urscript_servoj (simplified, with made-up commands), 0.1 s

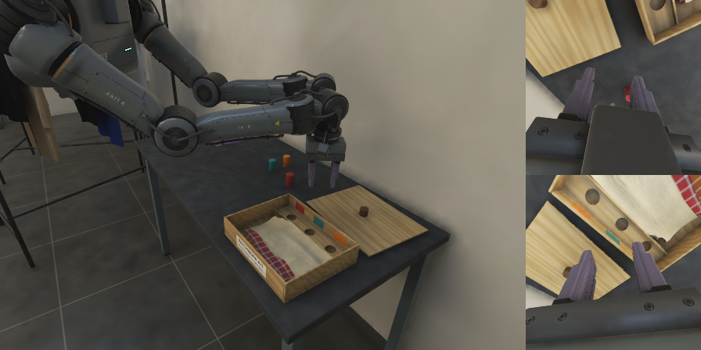R joints 42 -10 -9 58 -7 -101 -69, 635 -92 970, 0 0 -100, -100 0 0, 47. L joints 43 -10 -13 57 11 -101 -84, 636 91 970, 0 0 -100, -100 0 0, 46. Torso joints 524. Base. Camera 524 -851 1402, -6 87 -48, 100 7 1
right: servoj([0.7308, -0.1747, -0.1549, 1.0162, -0.1266, -1.7617, -1.2118])
right: rq_move(127)
left: servoj([0.7422, -0.1724, -0.2353, 1.0002, 0.1906, -1.7614, -1.4699])
left: rq_move(129)
set_torso([0.524])
set_base([0.000, 0.000, 0.0000])

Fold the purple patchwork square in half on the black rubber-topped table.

right: servoj([0.7293, -0.1753, -0.1561, 1.0180, -0.1264, -1.7613, -1.2109])
left: servoj([0.7410, -0.1713, -0.2353, 1.0019, 0.1904, -1.7624, -1.4705])
set_base([-0.014, 0.017, 0.1029])
